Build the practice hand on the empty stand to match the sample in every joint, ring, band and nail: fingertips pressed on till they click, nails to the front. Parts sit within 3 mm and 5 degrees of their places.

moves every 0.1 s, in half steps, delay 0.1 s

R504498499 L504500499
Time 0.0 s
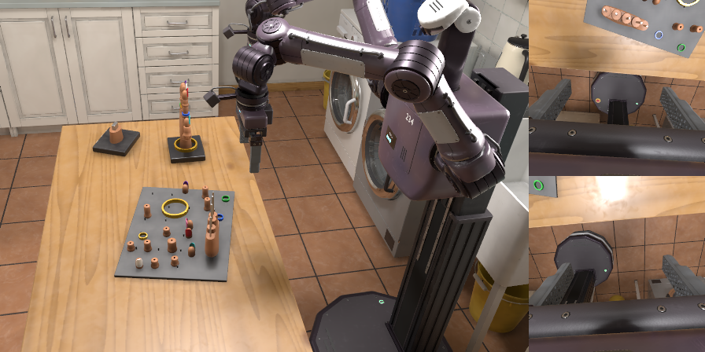C536 R504673593500600500478500598110e573602626 L501668491500600500478500598110e576602470

B500499502
B499497507
B497495514
L504498499 B496492522
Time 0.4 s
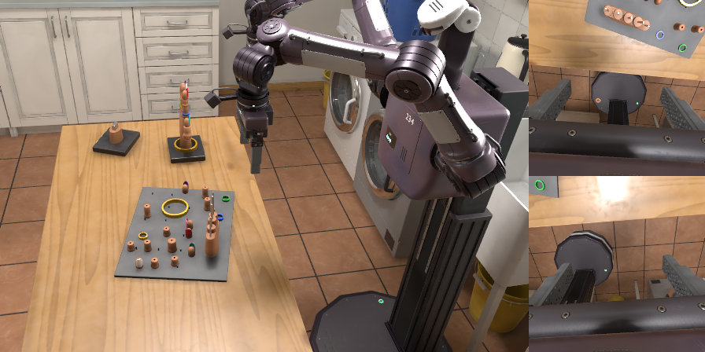C536 R503673592500600500477500597110e572602626 L502668490500600500477500597110e577602470

B495489529
B494486536
B494484542
B493482548
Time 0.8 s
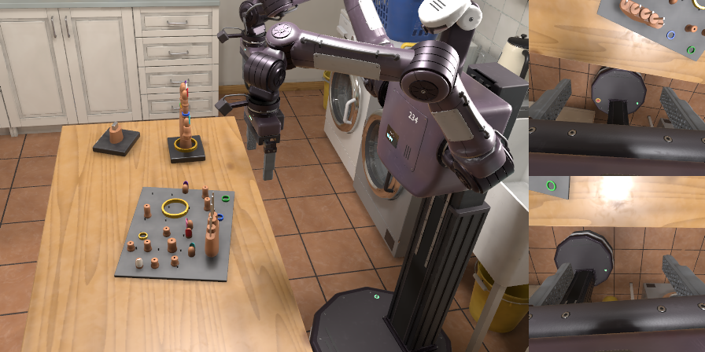C536 R500673585500600500467500594110e565602626 L508668483500600500467500594110e584602471

B492479554
B491477559
B490475564
B490474568
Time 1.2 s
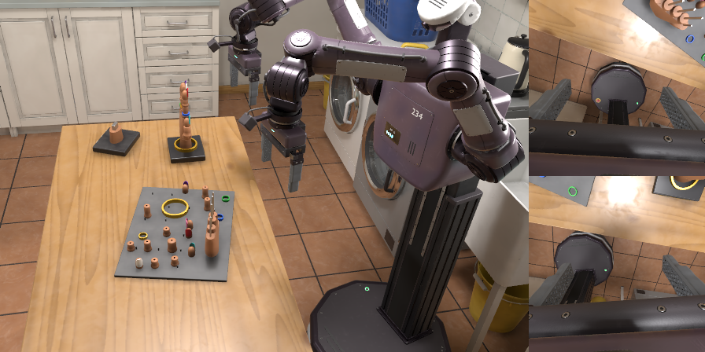C536 R494673572500600500452500588110e552602624 L519668473500600500452500588110e596602474

B489472572
B489471575
B489470578
B489469580
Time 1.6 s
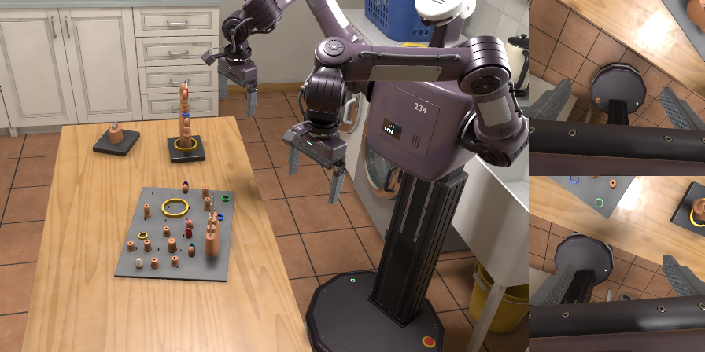C536 R490673555500600500433500574110e536602618 L538668464500600500433500574110e611602481

B488469582
B488469582
B488468582
B488468582
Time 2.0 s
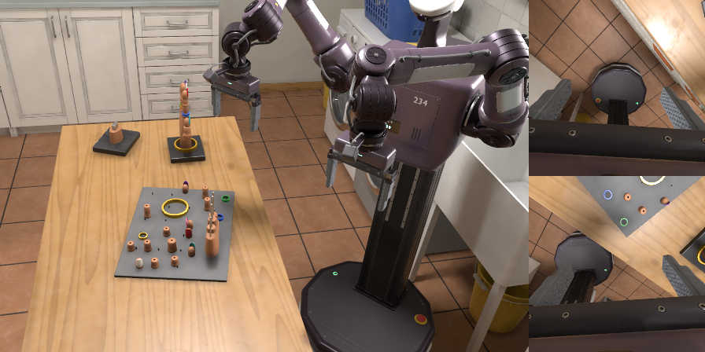C536 R491673534500600500417500555110e520602607 L560668458500600500417500555110e627602493

B488469581
B489470579
B489470577
B489471574
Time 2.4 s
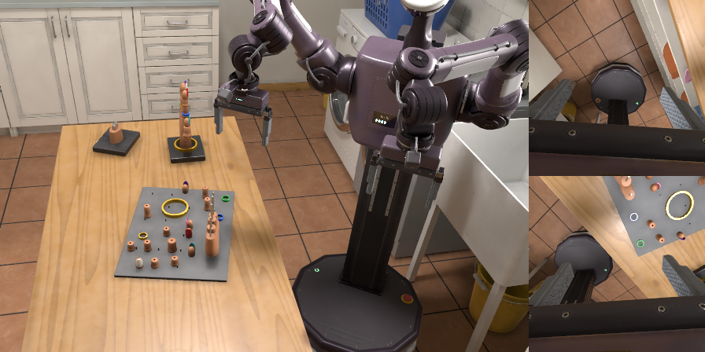C536 R497673515500600500406500533110e506602592 L582668458500600500406500533110e638602509

B490473570
B490475566
B491477561
B491479556
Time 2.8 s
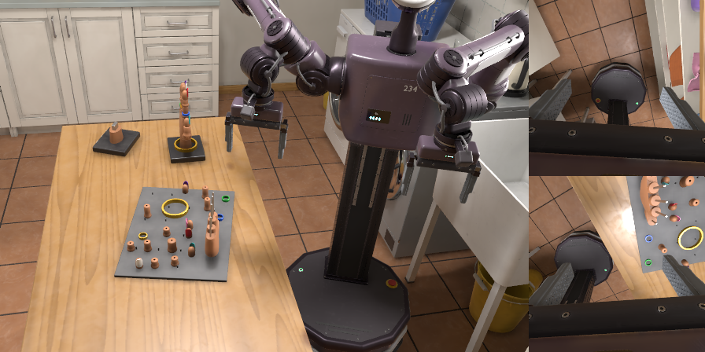C536 R505673500500600500401500512110e498602577 L600668462500600500401500512110e645602524

B492481551
B493483545
B494485539
B495488532
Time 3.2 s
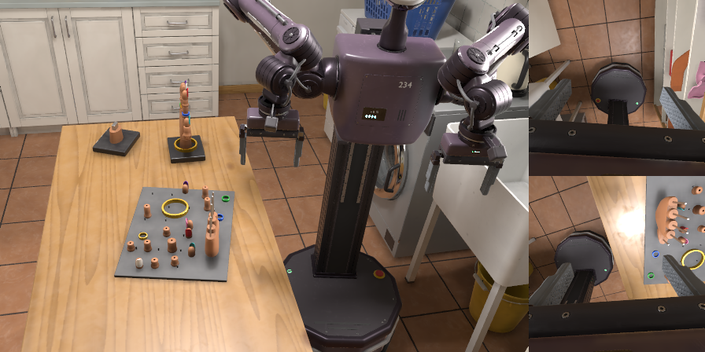C536 R514673491500600500400500497110e494602565 L613668468500600500400500497110e648602537

B496490525
B497493518
B498496510
hold
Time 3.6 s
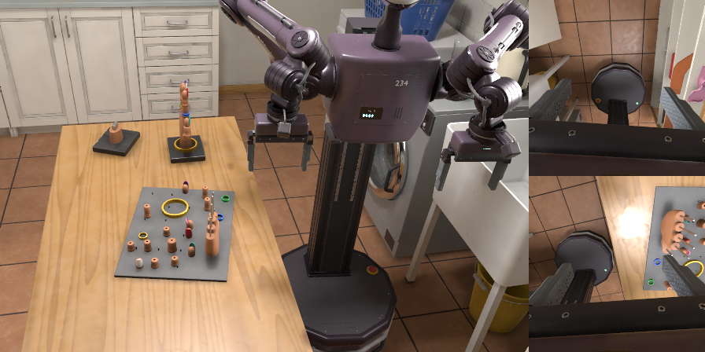C536 R518673486500600500400500490110e493602559 L618668471500600500400500490110e649602543

hold
hold
R500498504500500500474
R489492511500502500500e505492509
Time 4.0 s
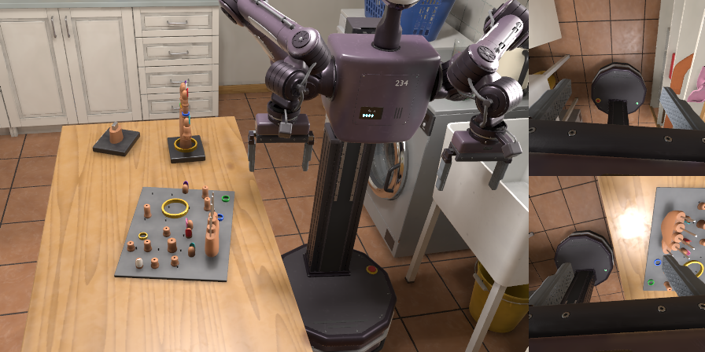C536 R518673486500600500401500490110e493602559 L619668471500600500400500490110e649602543

R475490518500506500500e509486522
R454506530500508500500e497490537
R435528542500508500500e476506543
R425544546500508500500e460522541
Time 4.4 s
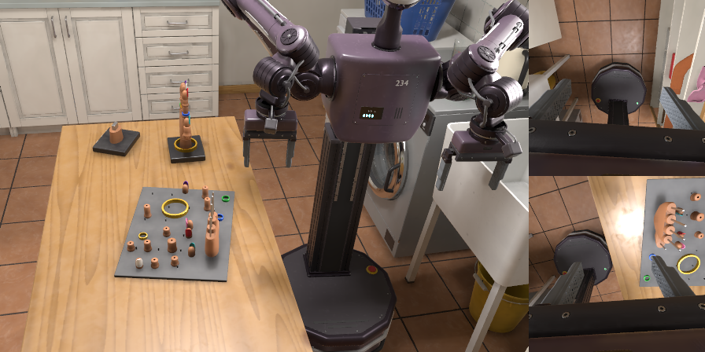C536 R510674491500600500400500495084e493601565 L619668471500600500400500490110e649602543

R423552544500508500500e468520540
R425554544501510502500e472520539
R429552544499512503500e469526536
R432554545499512503500
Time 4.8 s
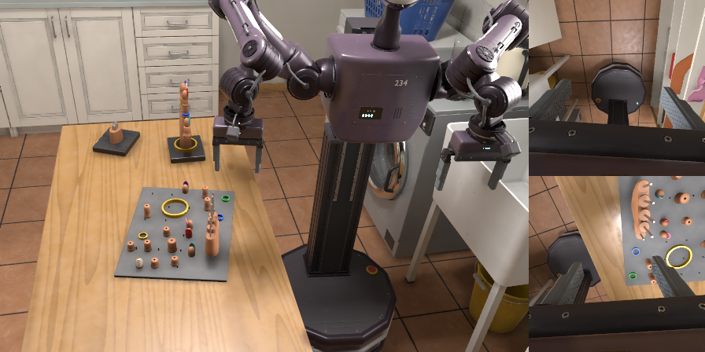C536 R492686501501600500400501502084e485605575 L618668471500600500400500490110e648602543

R429558544501512502500
R428560542501512502500
R428560542500512500500
R431562543500512500500
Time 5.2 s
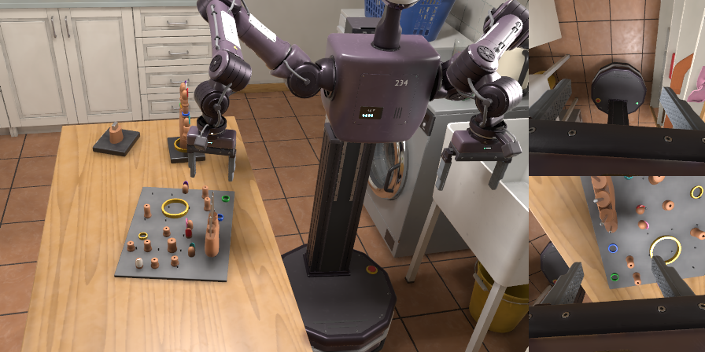C536 R476699510500600500401500511084e477613583 L619668471500600500400500490110e649602543

R433562543501512502500
R435562542501510502500e491514510
R436562539499508503500e493512505
R441564535499508503500
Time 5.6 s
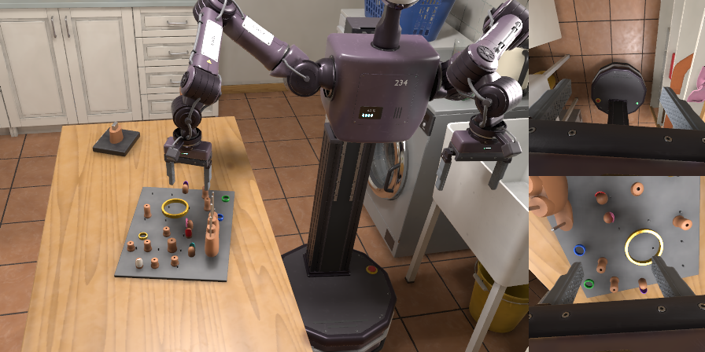C536 R461714519500600500402500519084e474618588 L619668471500600500400500490110e649602543

R453560529500508500500
R469548520500508500500
R485532512499506503500
R498516505499504503500
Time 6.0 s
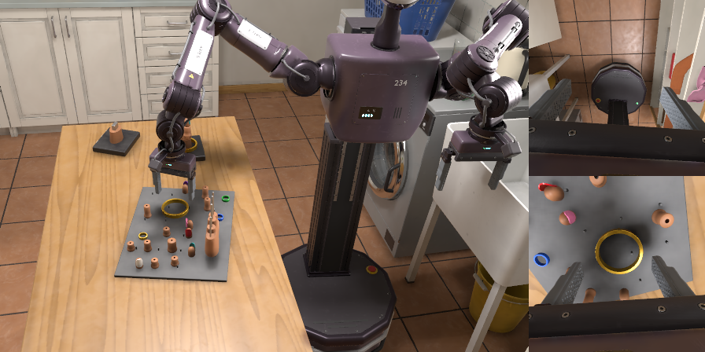C536 R451726524500600500403500525084e472622589 L618668471500600500400500490110e649602543

hold
R503498503500500500500
hold
R501500502
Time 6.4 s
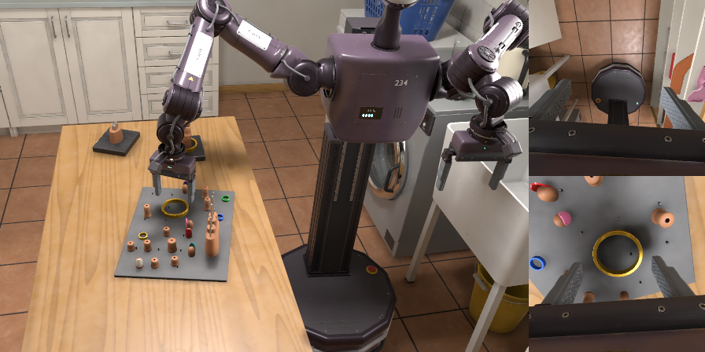C536 R451728524500600500403500526084e471622589 L619668471500600500400500490110e649602543

R500516504
R500534504
R501542504
R503540503
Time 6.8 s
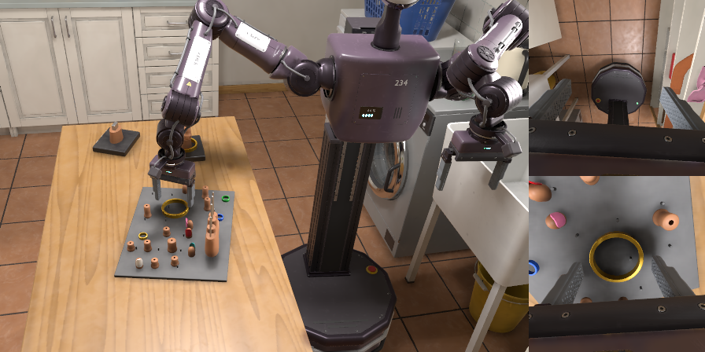C536 R451733525500600500403500526084e470624588 L619668471500600500400500490110e649602543

R501526502500500500500
R501512504
hold
hold
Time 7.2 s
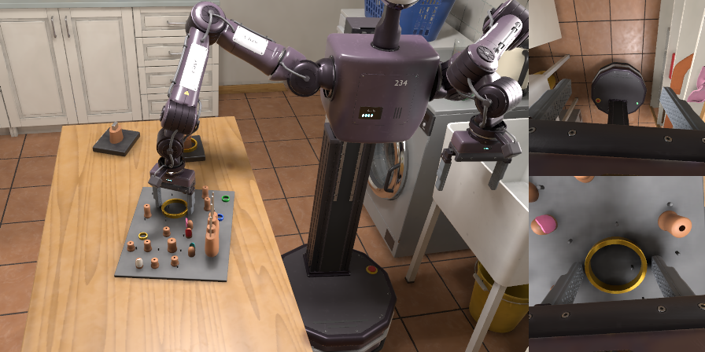C536 R451738525500600500403500526084e469627586 L619668471500600500400500490110e649602543

R503498501
R503498501500500500460
R501498502500500500460
R501498502500500500460
hold
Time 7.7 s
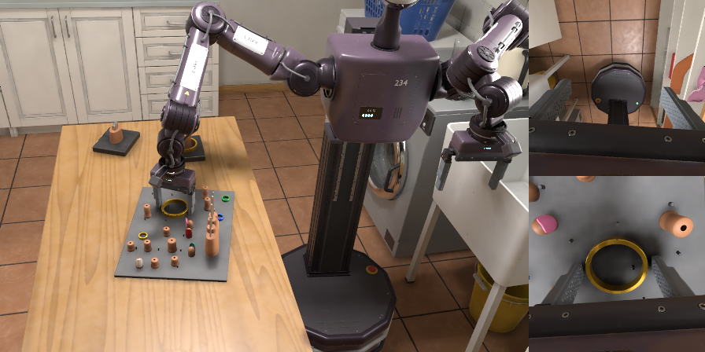C536 R451738525500600500403500526084e469627586 L619668471500600500400500490110e649602543

hold
R503498503500500500460
R501498502498500501490
R501498502498500501490
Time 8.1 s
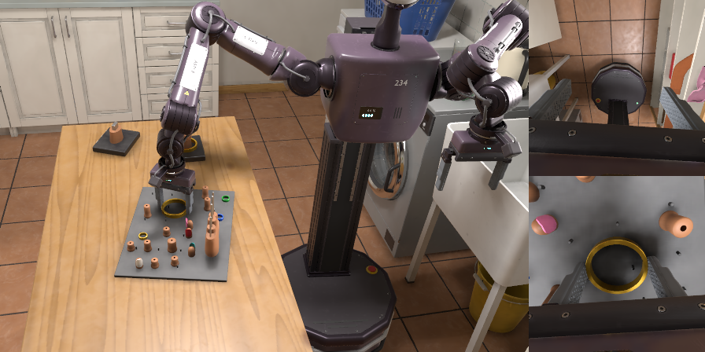C536 R451738525500600500403500526073e468627586 L619668471500600500400500490110e649602543

R501498502500500500490
hold
hold
hold
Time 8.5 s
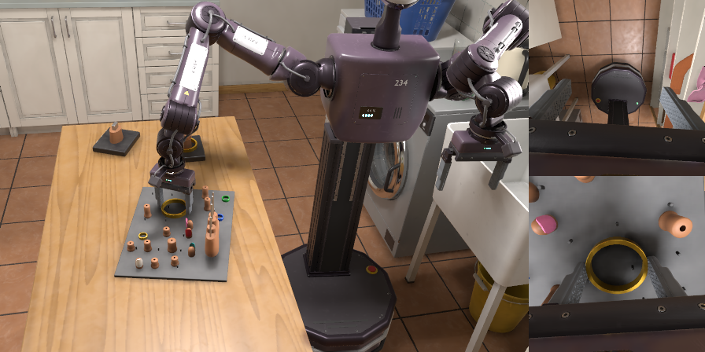C536 R451738525500600500403500526073e469627586 L619668471500600500401500490110e649602543

R503498503
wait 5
R503496503
hold
hold
hold
R500476506
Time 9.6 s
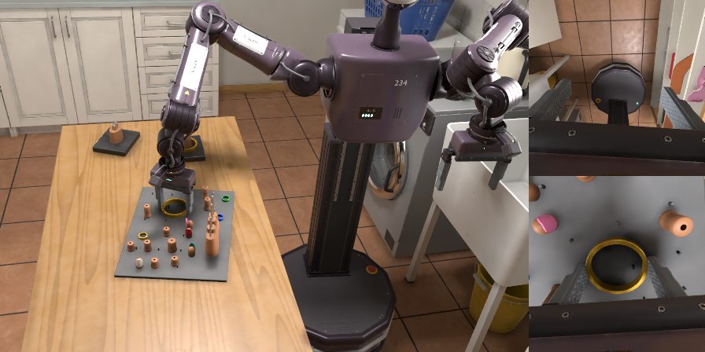C536 R451738525500600500403500526073e469627586 L619668471500600500400500490110e649602543

R492456514500498500500
R472448534
R452450555
R440456568500498500500
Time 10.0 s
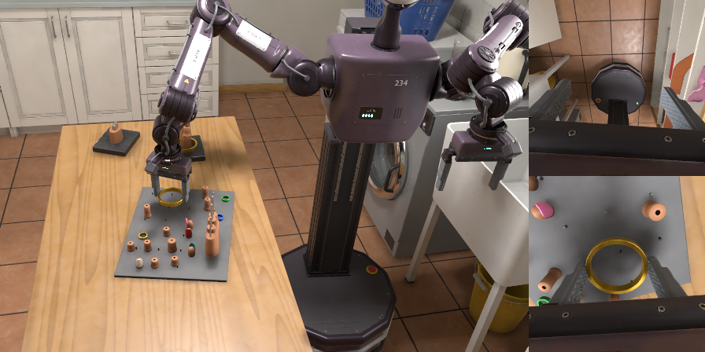C536 R447730530500600500403500525073e471623590 L619668471500600500400500490110e649602543

R437466575
R437470575
R437470575501498502500
R438472579
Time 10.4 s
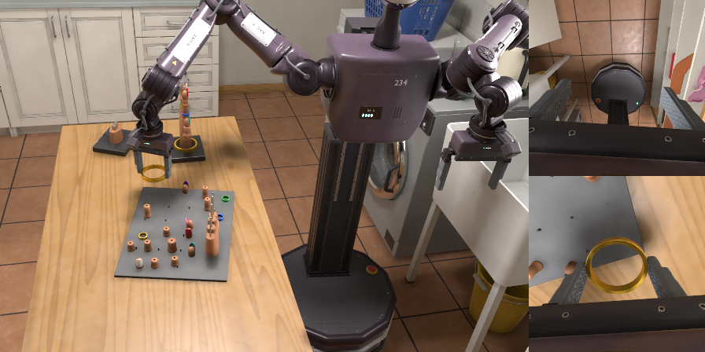C536 R433722546501600500403500524073e477616596 L618668471500600500400500490110e648602543

R441474580500498500500
R441476580500498500500
R441478582500496500500e504494494
R442480584e499496492
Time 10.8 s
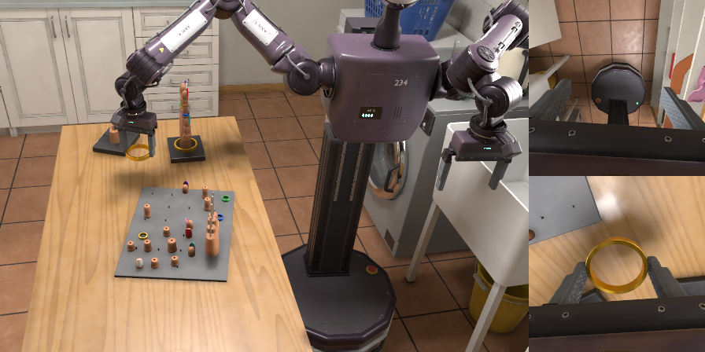C536 R419717563501600500402500522073e480614599 L619668471500600500400500490110e649602543

R442482584501498502500
R445484585501498502500
R445486587501498502500
R445488587
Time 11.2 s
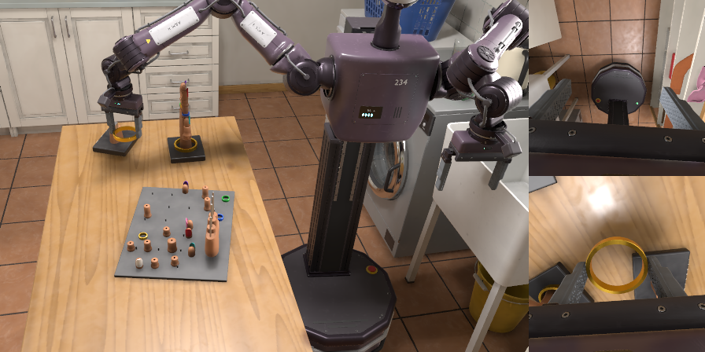C536 R406714582500600500402500520073e479614599 L619668471500600500400500490110e649602543

R450490588500498500500
R454494582
R459502573501498502500
R473512553501498502500
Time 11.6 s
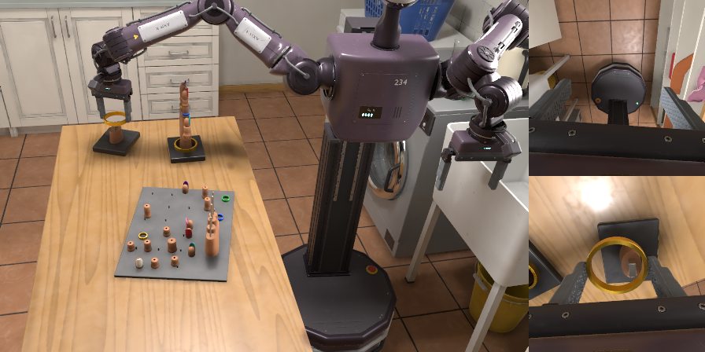C536 R395712600501600500402500518073e475620598 L619668471500600500400500490110e649602543

R487518528
R496512512
hold
hold
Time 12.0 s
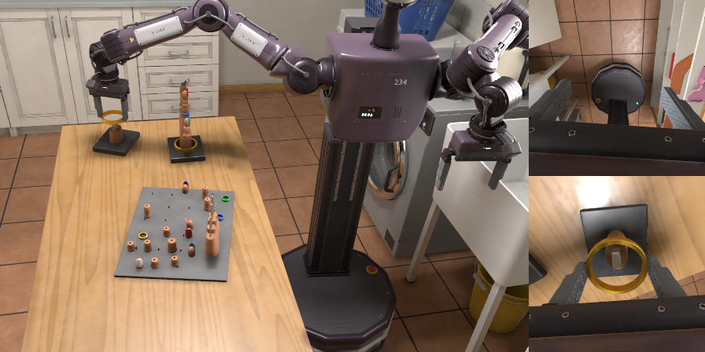C536 R392716606500600501402500518073e472625598 L619668471500600500400500490110e649602543

hold
R504516505
R505536509497500499500
R504556505
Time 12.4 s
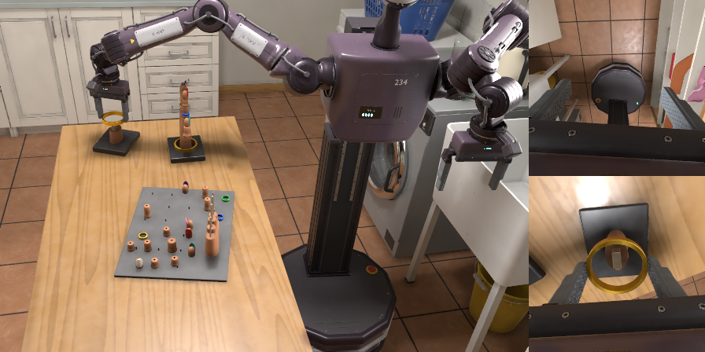C536 R392718606500600500402500518073e472625599 L619668471500600500401500490110e649602543

R501562504
R501558502
R503546501
R503530501
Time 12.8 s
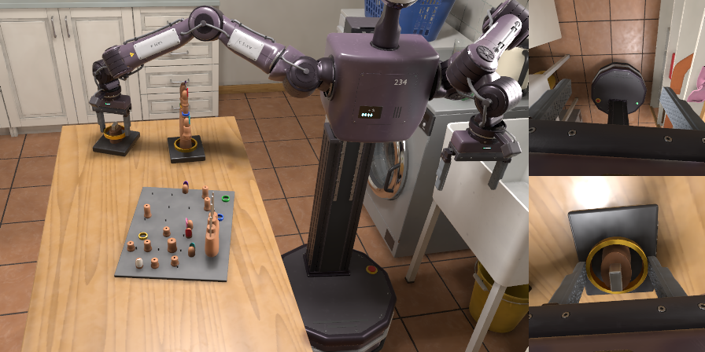C536 R392731606501600499402501518073e469632600 L618668471500600500400500490110e649602543

R503514503
R503504503
hold
hold
R503498501500498500511
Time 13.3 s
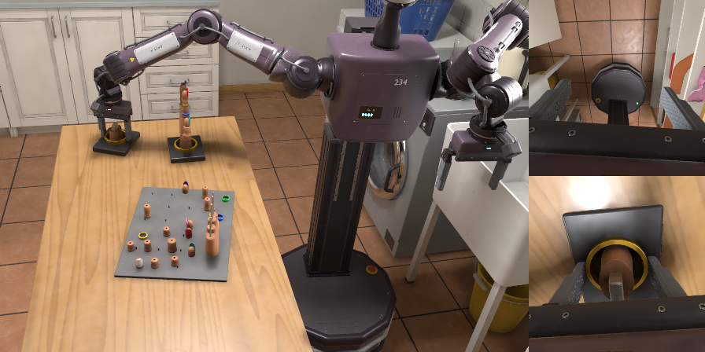C536 R392735607500600500402500518073e468635601 L619668471500600500401500490110e649602543

hold
R503498501500500500500
hold
hold
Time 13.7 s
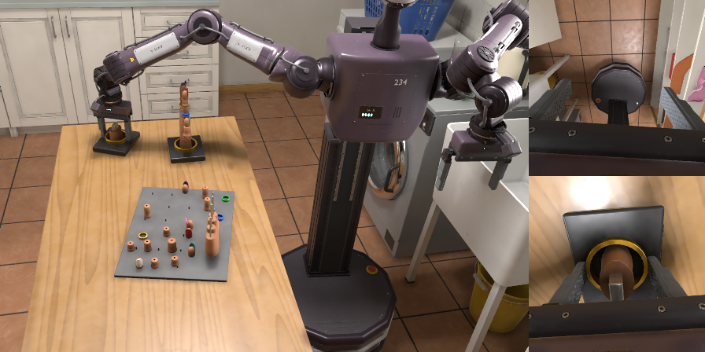C536 R392735606500600500401500517073e468635601 L619668471500600500400500490110e649602543

hold
R501486504
R501464504
R503438503
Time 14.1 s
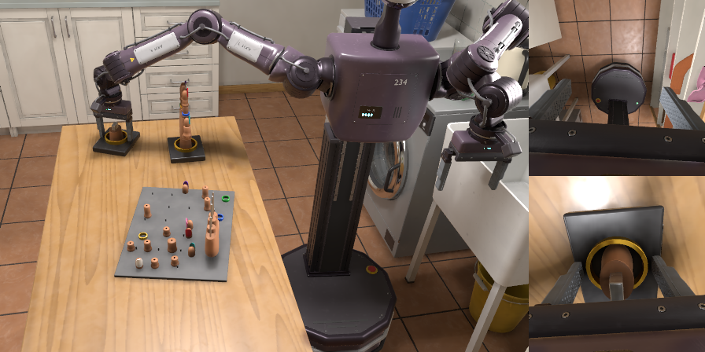C536 R392733607500600500401500517084e469633600 L619668471500600500400500490110e649602543

R504414500
R513410482
R524424457500498500500
R536446433
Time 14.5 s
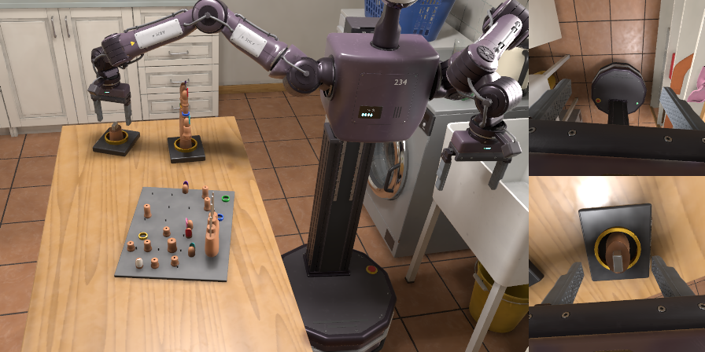C536 R393717605500600500401500517084e472625599 L619668471500600500400500490110e649602543

R545468416
R549486411499498498500e523466487
R551494410497496499500e518472487
R554498411498496501500
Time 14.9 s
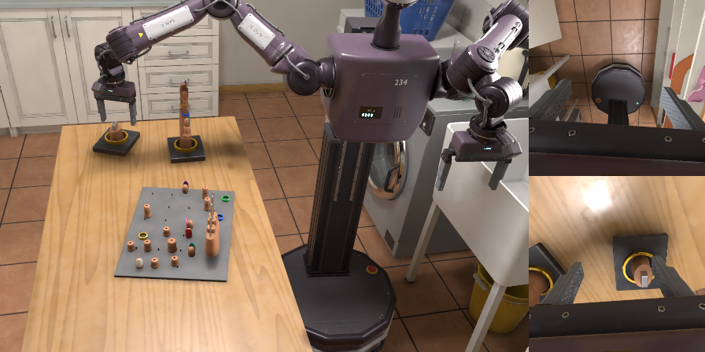C536 R403709585500600500401500515084e480613597 L619668471500600500401500490110e649602543

R556500412500496500500
R559500413499496498460
R559500413499496498460
R559498413500496500460
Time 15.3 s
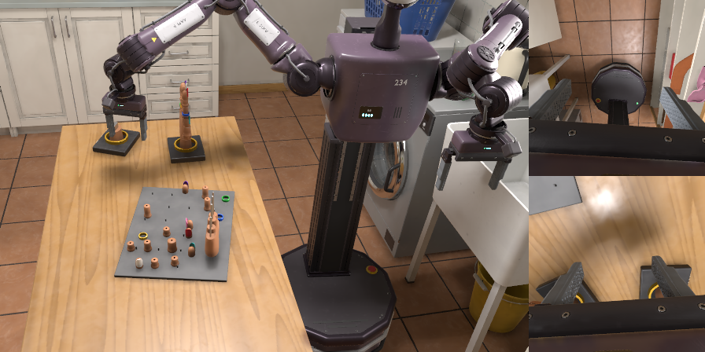C536 R414710567500600500401500513084e482610596 L619668471500600500401500490110e649602543

R560496415
R562492416497496499500
R565490417497496499466
R566486419500496500500e489510483
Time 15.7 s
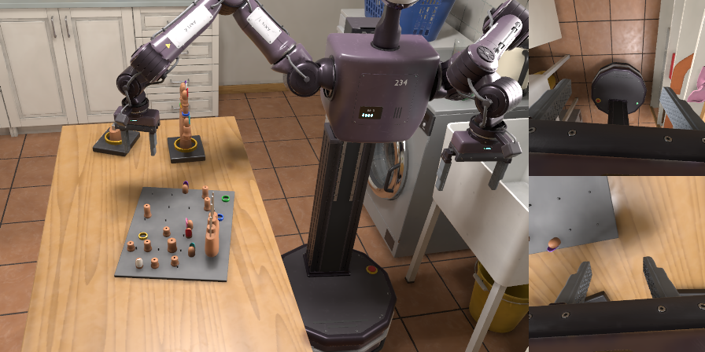C536 R427709547500600500400500510056e482609594 L619668471500600500400500490110e649602543

R566484421500494500500e486512480
R566480421
R567476423500496500500
R570474424499496498500
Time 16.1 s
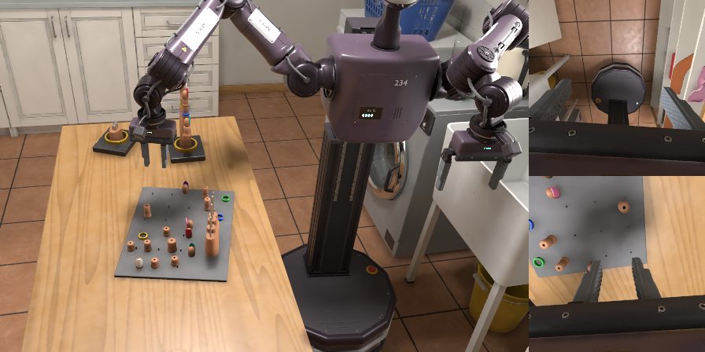C536 R441706529500600500400500507036e481610590 L619668471500600500401500490110e648602543

R570472426499496498500
R570470426500496500500
R571470428e508490448
R571470428497496499500e514488446
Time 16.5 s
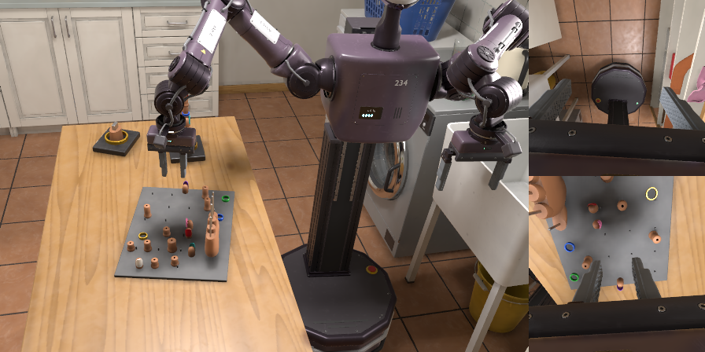C536 R456700511500600500400500504036e480609581 L619668471500600500400500490110e649602543

R572470430
R571476434
R568484438500498500500e511502440
R556494451500496500500e503512447
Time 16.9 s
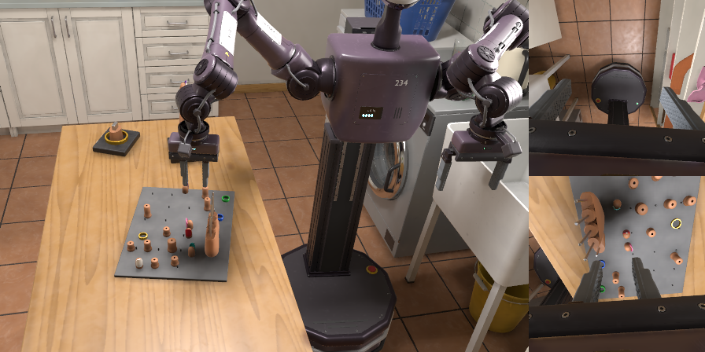C536 R471694495500600500400500502036e484607570 L619668471500600500400500490110e649602543

R537508469
R518510487
R507504497
hold
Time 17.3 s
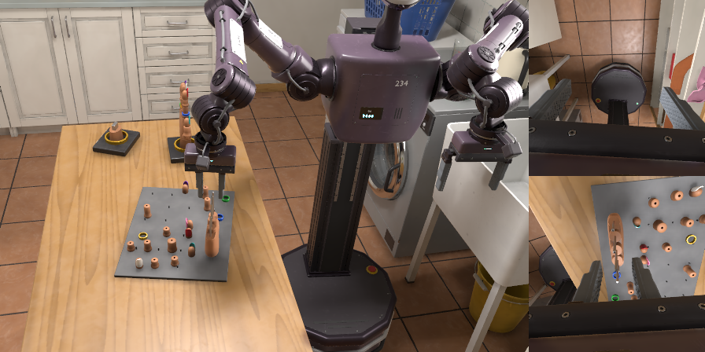C536 R480695487500600500400500500036e484609562 L619668471500600500400500490110e649602543

hold
hold
R503524503
R503550503
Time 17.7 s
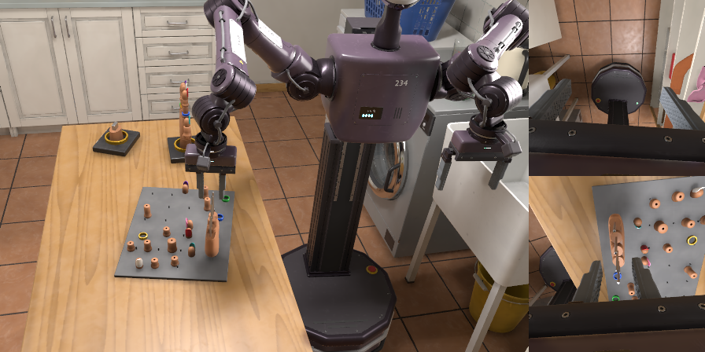C536 R480695487500600500400500500036e484609562 L619668471500600500401500490110e649602543

R501570504
R501580504
R501568504
R501548504
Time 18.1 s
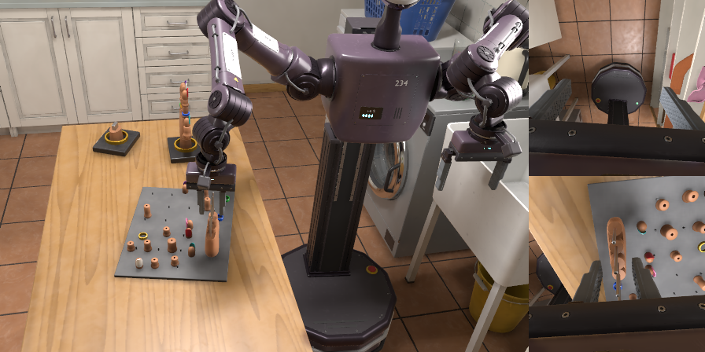C536 R480710487500600500400500500036e479615559 L619668471500600500400500490110e648602543

R503528503
R503514503
R503504503
hold
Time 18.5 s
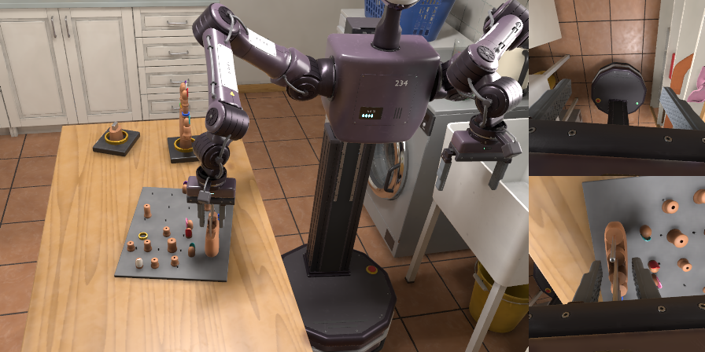C536 R480718487500600500400500500036e477619558 L619668471500600500400500490110e649602543

hold
R501498502500498500464
hold
hold
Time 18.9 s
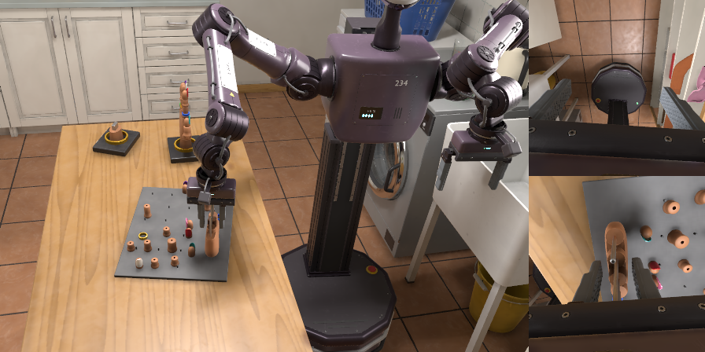C536 R480718487500600500400500499036e477619557 L619668471500600500400500490110e649602543

hold
hold
hold
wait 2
R501482504
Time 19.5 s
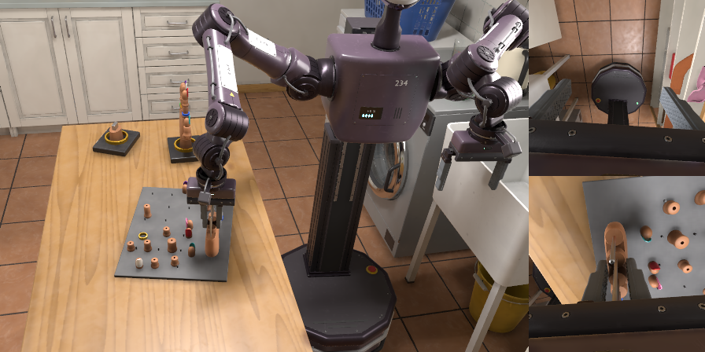C536 R480718487500600500400500499022e477619557 L619668471500600500400500490110e649602543

R501464504
R500448504498502501500
R491438510
R467436525500502500500e513474523
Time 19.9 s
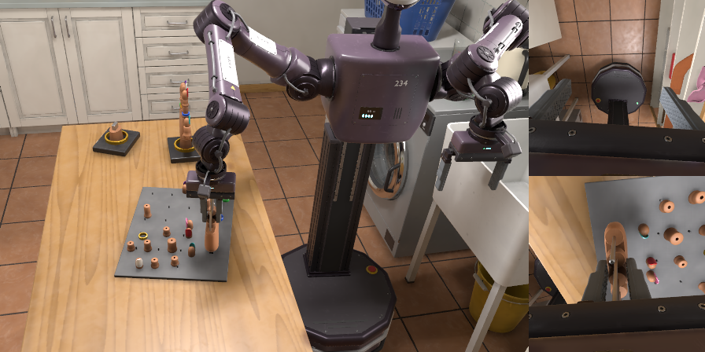C536 R480712487500600500400500500022e478617560 L619668471500600500400500490110e649602543

R440440540e510474532
R423452551500502500500
R418468559
R417480564501502502500
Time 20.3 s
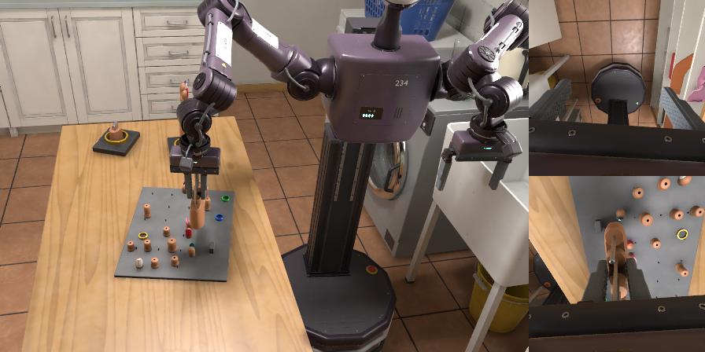C536 R468700494501600499400501501022e479612569 L619668471500600500401500490110e649602543

R419484567501504502500
R421484569
R425484572500504500500e506492526
R426486575e507490523
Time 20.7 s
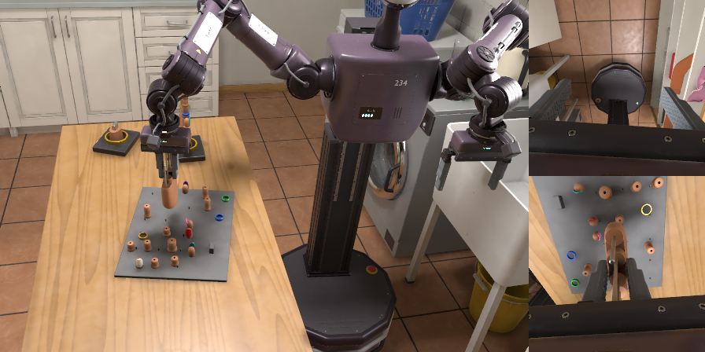C536 R449697509501600499400501503022e479611578 L618668471500600500400500490110e649602543

R427486579501504502500e506494521
R430488580501504502500e505496518
R433490581501504502500e504498516
R434490585500504500500e502498512
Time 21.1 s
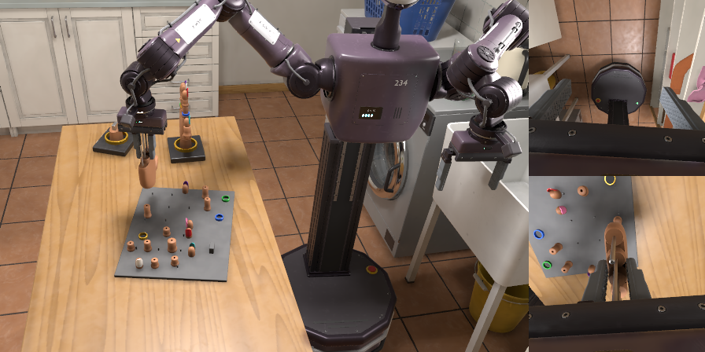C536 R433694525501600499400501506022e480610585 L619668471500600500400500490110e649602543

R439490587500504500500
R442492589501504502500
R442494590501504502500
R446494593500504500500
